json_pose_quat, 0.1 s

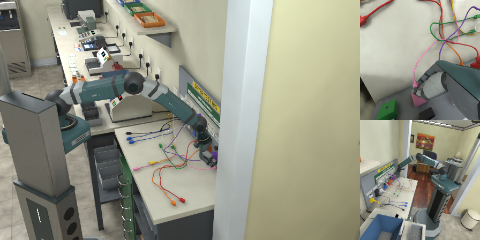R 422 -602 907, 0 -78 -63, 28 61 -74, 0, tips 17 38 124, 16 60 125, 6 45 63. Base. Camera -945 -1194 2007, 75 44 -50, 50 -86 0
{"arm": {"position": [0.422, -0.602, 0.907], "rotation": [0.063, 0.127, 0.894, -0.425], "gripper": 0.000, "thumb": [0.017, 0.038, 0.124], "index": [0.016, 0.060, 0.125], "middle": [0.006, 0.045, 0.063]}, "base": [0.000, 0.000, 0.000]}

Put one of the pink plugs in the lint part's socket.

{"arm": {"position": [0.427, -0.607, 0.907], "rotation": [0.063, 0.131, 0.892, -0.429], "thumb": [0.017, 0.065, 0.111], "index": [0.022, 0.030, 0.110]}}
